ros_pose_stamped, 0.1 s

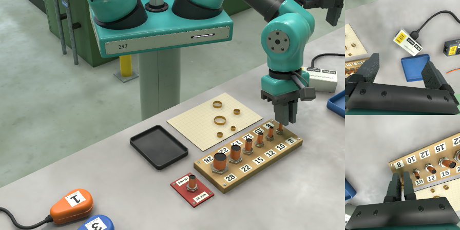R 803 102 74, 25 4 -97, 17 -99 0, 9. L 598 259 192, 0 0 -100, 0 100 0, 94. Camera 1524 -361 729, -76 21 -62, 26 97 0
right_pose: {position: {x: 0.8025, y: 0.1017, z: 0.0741}, orientation: {x: -0.988, y: -0.086, z: -0.128, w: 0.011}}
right_gripper: {position: 0.0093}
left_pose: {position: {x: 0.5983, y: 0.2587, z: 0.1918}, orientation: {x: 0.000, y: 1.000, z: 0.000, w: 0.000}}
left_gripper: {position: 0.0940}

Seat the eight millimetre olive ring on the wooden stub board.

right_pose: {position: {x: 0.8025, y: 0.1017, z: 0.0691}, orientation: {x: -0.988, y: -0.085, z: -0.128, w: 0.011}}
right_gripper: {position: 0.0000}
left_pose: {position: {x: 0.5983, y: 0.2587, z: 0.1917}, orientation: {x: 0.000, y: 1.000, z: 0.000, w: 0.000}}
